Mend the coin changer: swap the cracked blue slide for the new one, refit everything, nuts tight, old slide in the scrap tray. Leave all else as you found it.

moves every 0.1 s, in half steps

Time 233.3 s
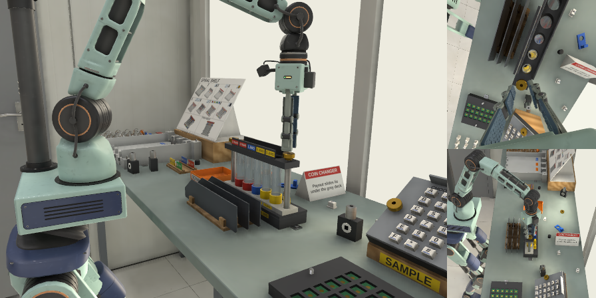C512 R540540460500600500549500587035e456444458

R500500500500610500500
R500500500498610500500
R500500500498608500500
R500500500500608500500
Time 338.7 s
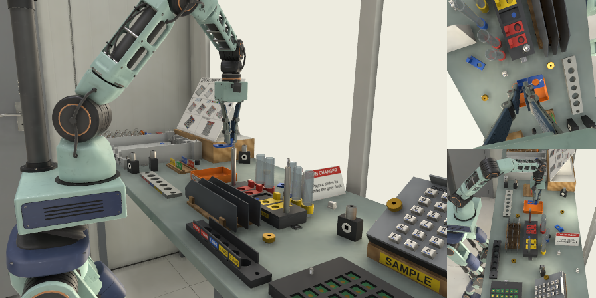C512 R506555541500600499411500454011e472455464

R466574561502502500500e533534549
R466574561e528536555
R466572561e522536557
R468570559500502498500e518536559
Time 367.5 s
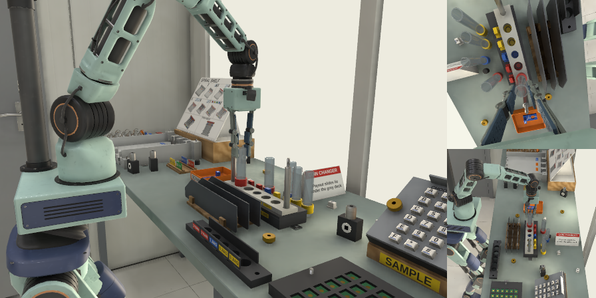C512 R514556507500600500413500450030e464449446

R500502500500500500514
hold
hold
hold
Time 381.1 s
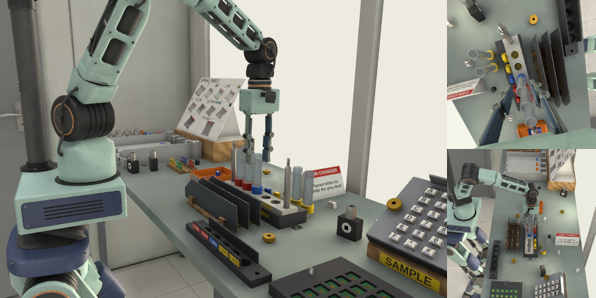C512 R524556488500600499413500451044e462450437

R500460502
R502454502
R508460498
R516470498
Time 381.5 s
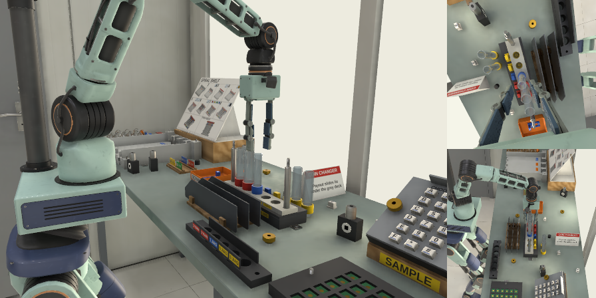C512 R525546488501600499413500451044e459448438

R534484497
R550498495
R554506496
R550510497
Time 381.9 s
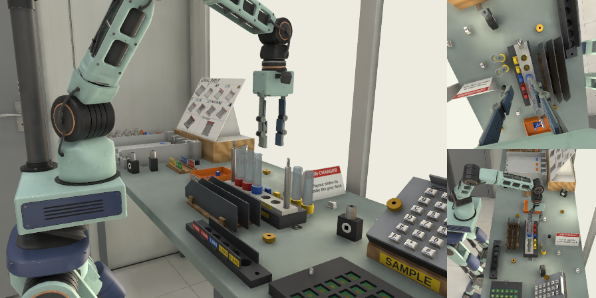C512 R535545487500600499413500451044e466452438

R552522495
R558534496e552542495
R564544496
R560546496
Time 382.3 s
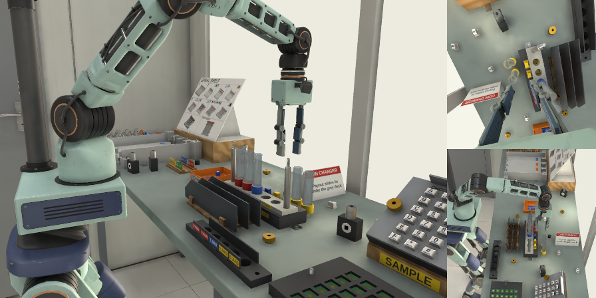C512 R547552486500600499413499451044e478461438

R538530499
hold
R500498500
hold
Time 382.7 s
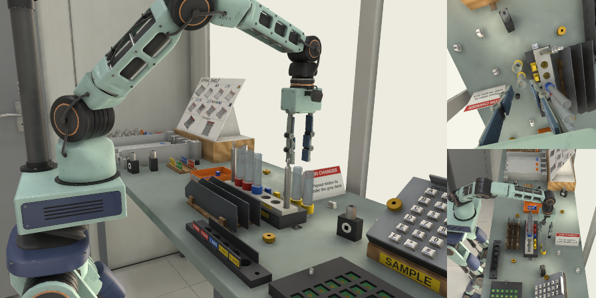C512 R552555486500600499413500451044e482465439

R500504500
R500524500
R500546500
R500548500
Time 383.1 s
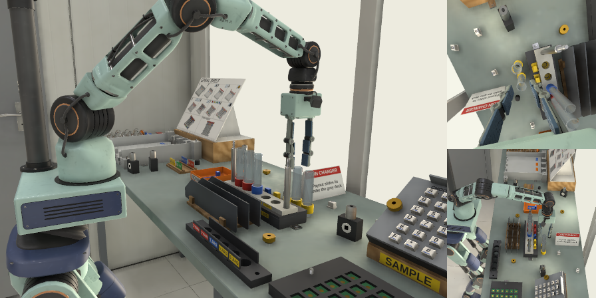C512 R552561486500600499413500451044e483466438

R500536500
R500518500
hold
hold
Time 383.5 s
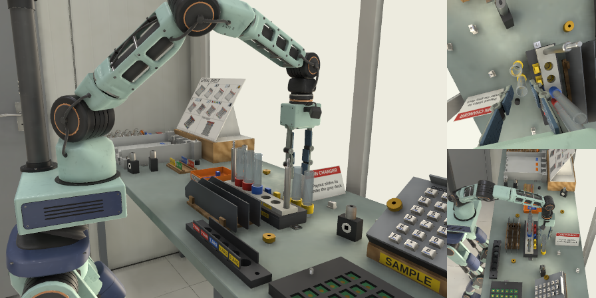C512 R552566486500600499413500451044e484468438

hold
R500500500500498500478
hold
R500500500500500500500
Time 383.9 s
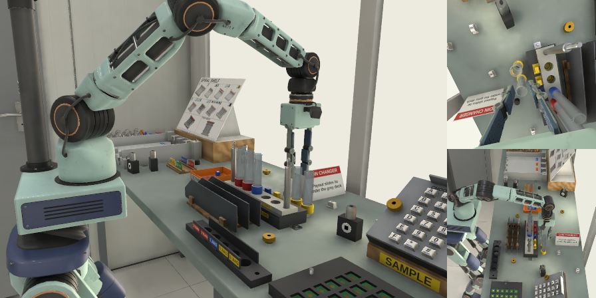C512 R552566486500600499413500450032e484468438

hold
hold
hold
R500492500500500500495
R500480500
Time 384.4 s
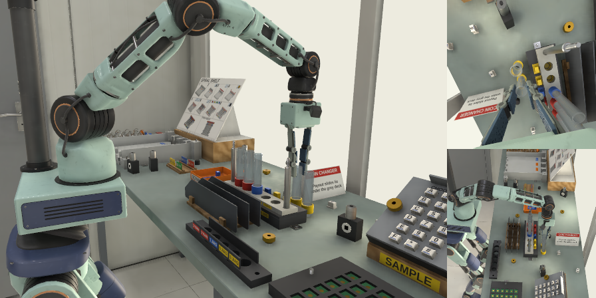C512 R552564486500600499413500451025e484468438

R492462500
R480444497
R468434497
R458434497e456462491
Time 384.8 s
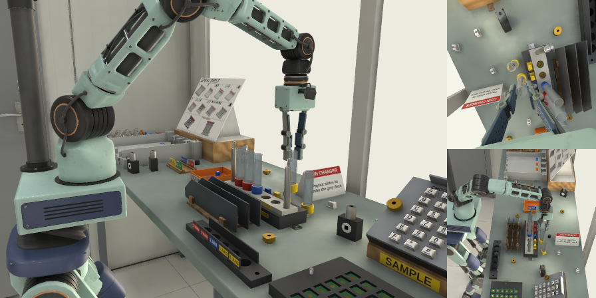C512 R547552486501600499413501451025e478461438

R454450495
R454472489
R452490483
R445498474
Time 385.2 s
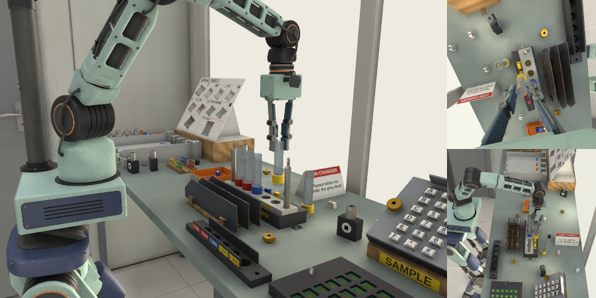C512 R536547483501600499413500451025e468454436

R447508474
R465522481
R484528490
R494524496
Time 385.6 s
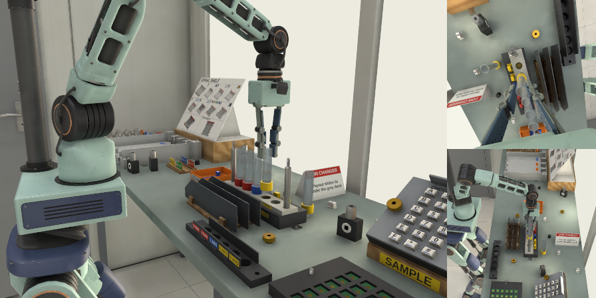C512 R530551479500600499413500451025e461450434

R498512498
R500504500
hold
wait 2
R500504500
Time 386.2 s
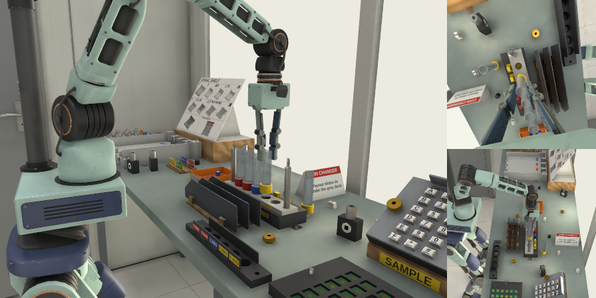C512 R530552479500600499413500451025e462451434

R500510500
R500518502
R500522502
R500516500
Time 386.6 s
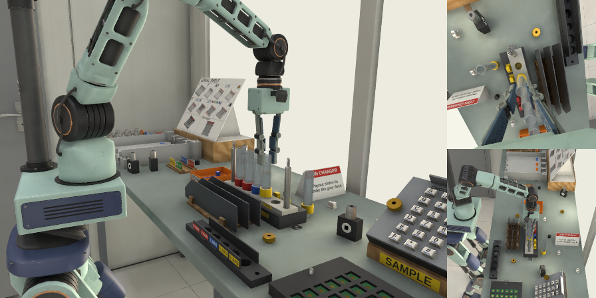C512 R529556479500600499413500451025e463451434

hold
hold
R502502500500500500519
hold
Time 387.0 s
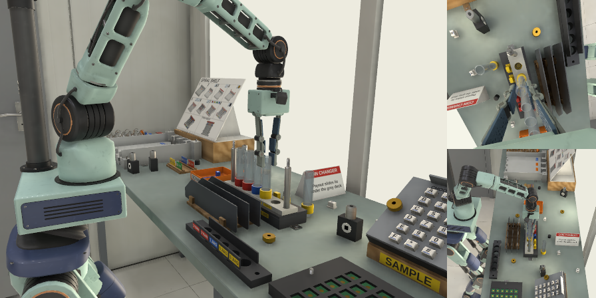C512 R529556479500600499413500451025e463452433

hold
hold
hold
hold
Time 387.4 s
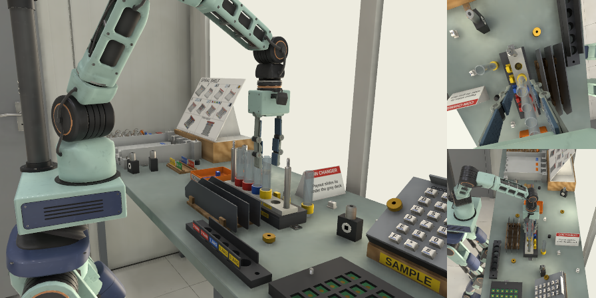C512 R530557479500600499413500451044e464452433

R500492500
R500478500
R500466498
R498458498e484490498
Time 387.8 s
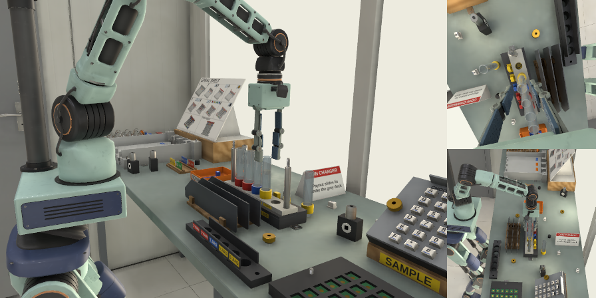C512 R530551479500600499413500451044e462450434

R504458500
R516464498
R534478497
R554492494
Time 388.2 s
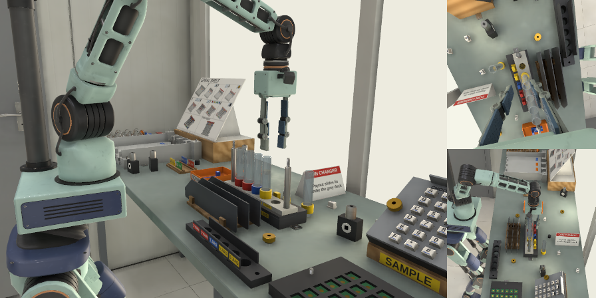C512 R535544478500600499413500451044e462451434

R568510492
R576528492
R578542490
R580552490
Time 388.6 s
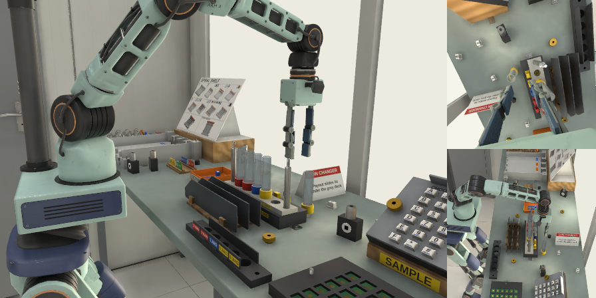C512 R552551476499600499413499451044e476461434

R562542494
R530522497
hold
hold
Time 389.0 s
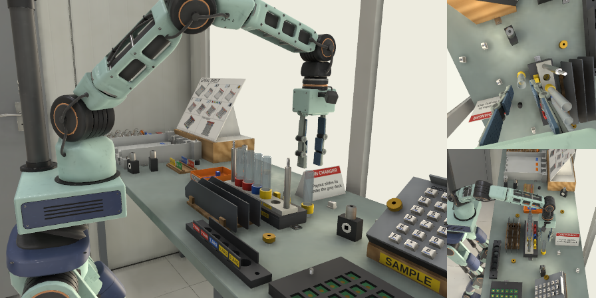C512 R558555476500600499413500451044e483467435

hold
R500524502
R500548502e510518490
R500550500
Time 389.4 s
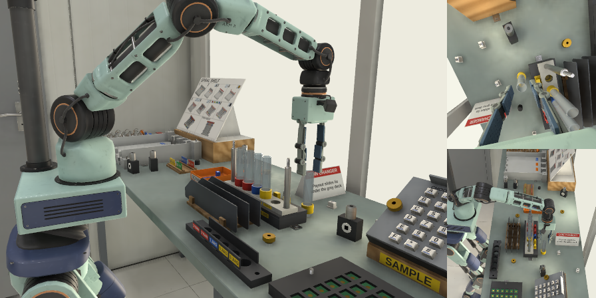C512 R558562476500600499413500450044e484469434

R500536498
R500518500
hold
hold
hold
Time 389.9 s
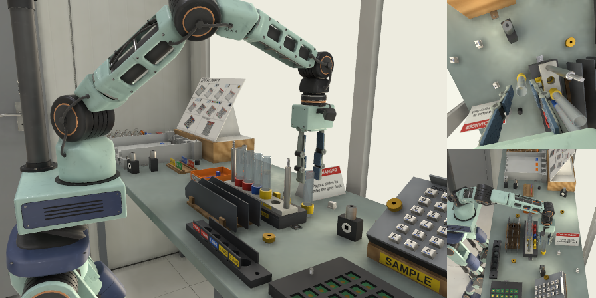C512 R558566476500600499413500451044e485470434

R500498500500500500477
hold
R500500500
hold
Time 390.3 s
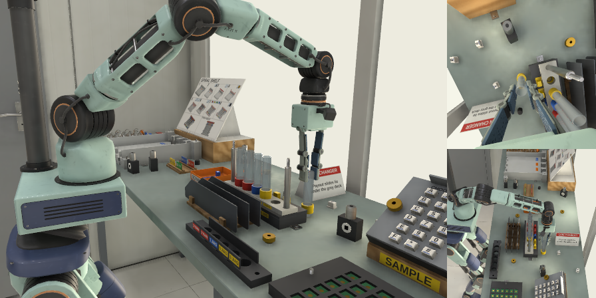C512 R558565476500600499413500450025e485470434

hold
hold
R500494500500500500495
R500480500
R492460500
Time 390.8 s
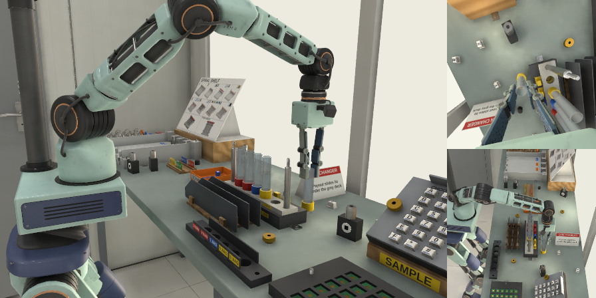C512 R557562476500600499413500451026e484470434

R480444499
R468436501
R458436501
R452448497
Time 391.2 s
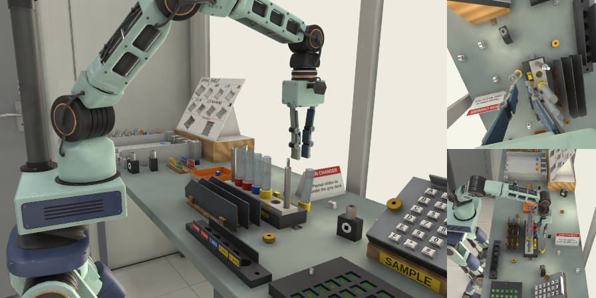C512 R550549476501600499413501451020e476461434

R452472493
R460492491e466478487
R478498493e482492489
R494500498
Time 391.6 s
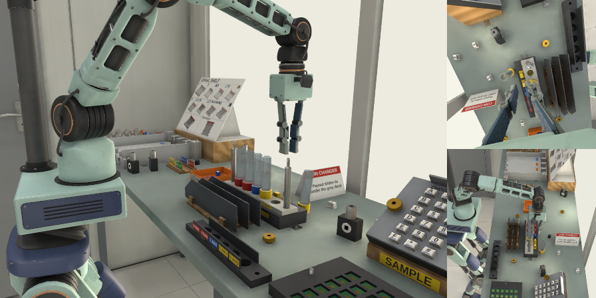C512 R543546474501600499413500451020e469456432

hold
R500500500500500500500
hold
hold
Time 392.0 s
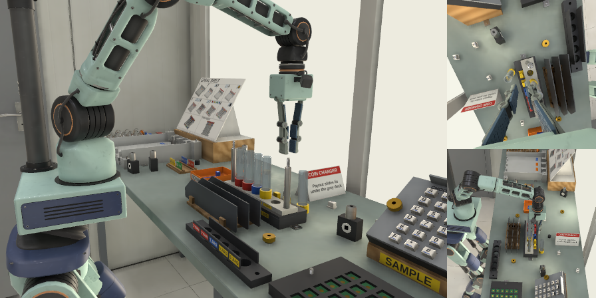C512 R543546474501600499413500451020e469456432

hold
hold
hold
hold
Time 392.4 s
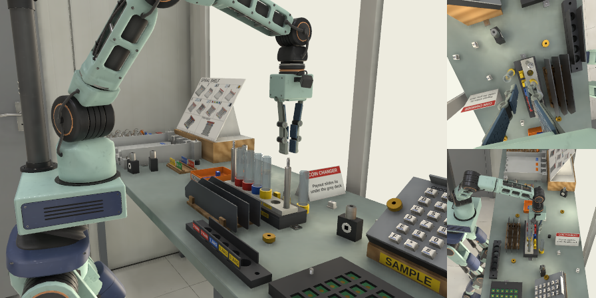C512 R543546474501600499413500451020e469456432

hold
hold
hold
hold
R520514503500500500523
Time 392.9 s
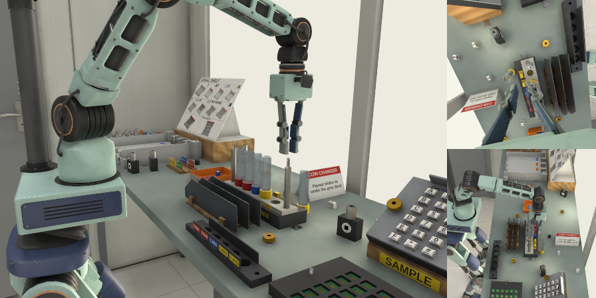C512 R543546474501600499413500451020e469456432

R540530505
R552542505
R552542505
R532526503500500500500
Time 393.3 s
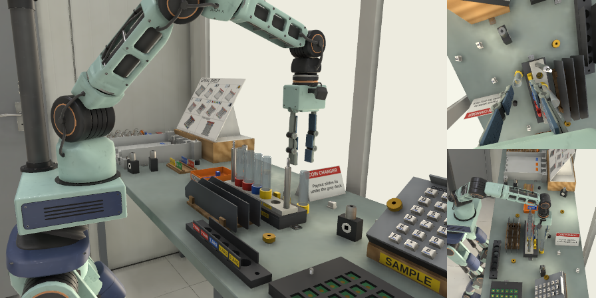C512 R553554475500600499413500451044e479464433

R512510500
hold
hold
R500524500
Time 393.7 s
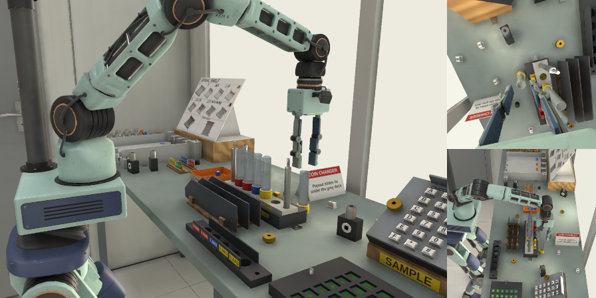C512 R554555475500600499413500451043e480465434

R500548500
R502550502
R500536502
R500518500
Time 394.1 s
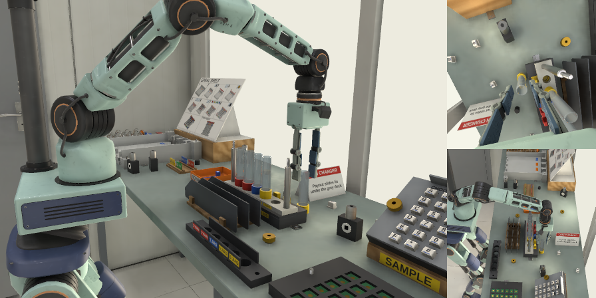C512 R554565476500600499413500451043e483468433

hold
hold
hold
R500500500500500500478
hold
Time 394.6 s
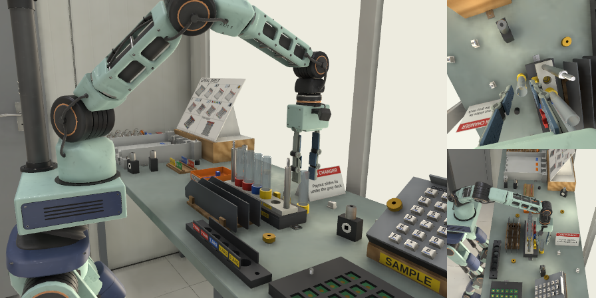C512 R554566475500600499413500451040e483468433

hold
hold
hold
hold
R500492500500500500495
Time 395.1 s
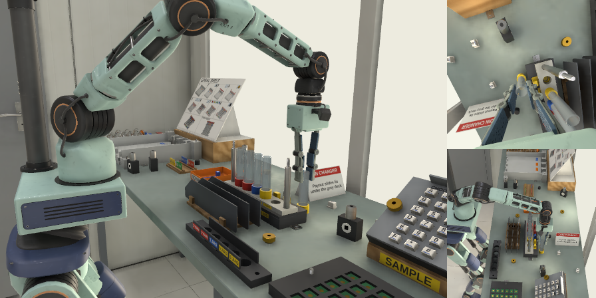C512 R554566475500600499413500451025e483468433

R500480500
R496460500
R488440502e478478497
R478430501
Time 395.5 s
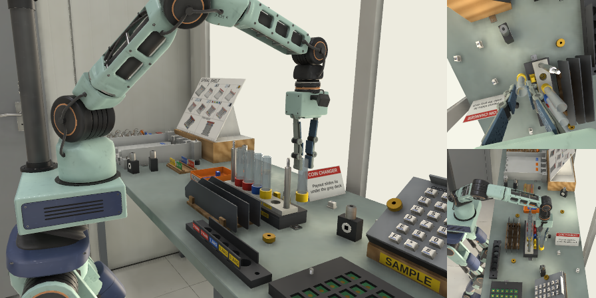C512 R553555476501600499413500451025e480465433

R470434499
R464454497
R458476493
R450492485
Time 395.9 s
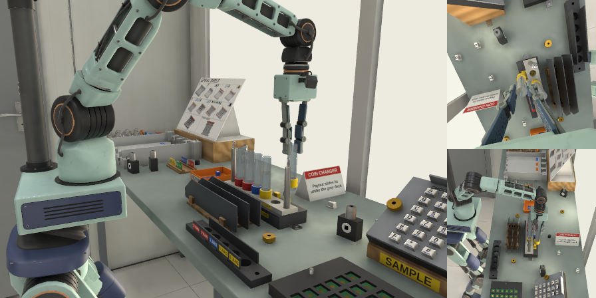C512 R544547474501600499413500451025e471457433

R445500476
R451510475
R467522481
R482528491
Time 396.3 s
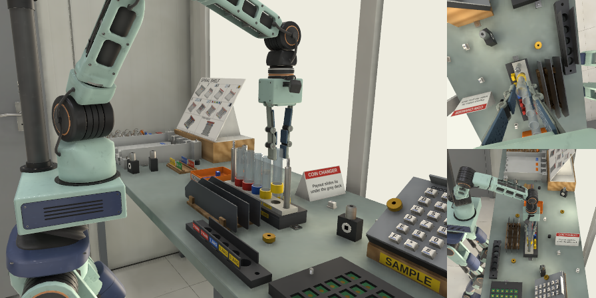C512 R535550470500600499413500451025e462452430

R494520498
R498512500
hold
hold
hold
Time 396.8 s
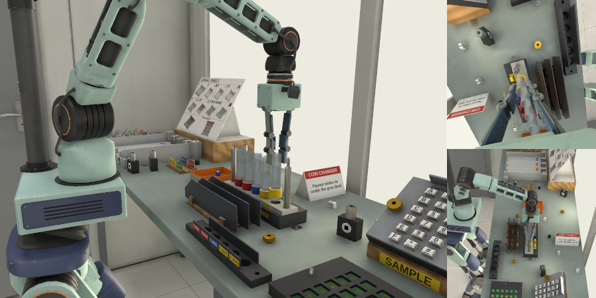C512 R534552470500600499413500451025e462452430

R502504498
R502510498
R502520498e508510490
R500524500
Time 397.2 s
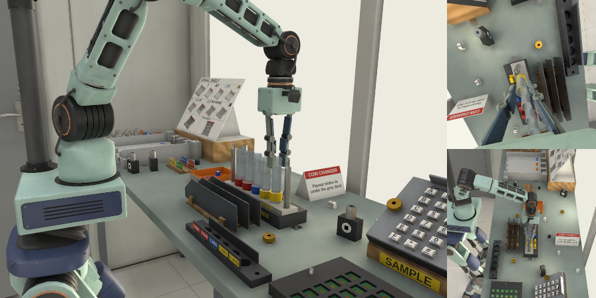C512 R535555469500600499413500451025e464453429

R500516500
hold
R500502500
hold
R500502500500500500536
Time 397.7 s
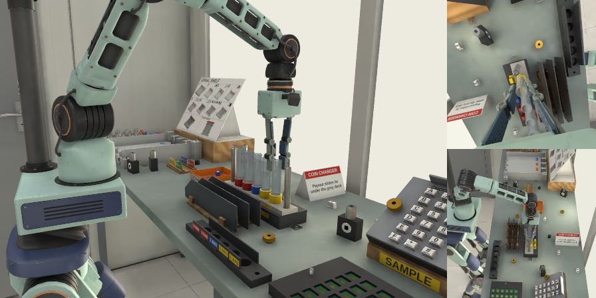C512 R535556470500600499413500451025e464454429

hold
hold
hold
hold
